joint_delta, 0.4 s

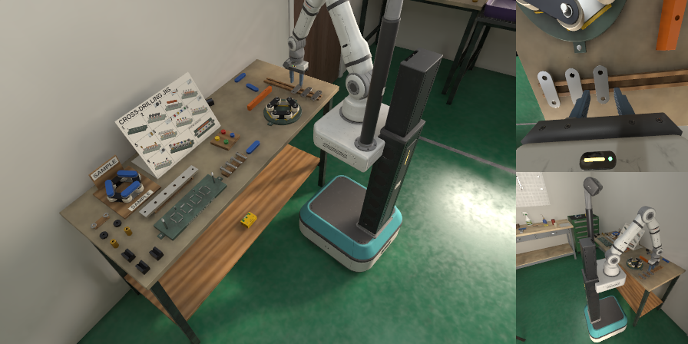R joints 9 29 125 0 26 -108, 480 -68 60, 0 0 -100, 99 16 0, 44. Torso joints 540. Base. Camera -546 1135 1136, 51 -43 -75, -71 -70 -8

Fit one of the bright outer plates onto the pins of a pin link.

R499523500499477502500 B500500500
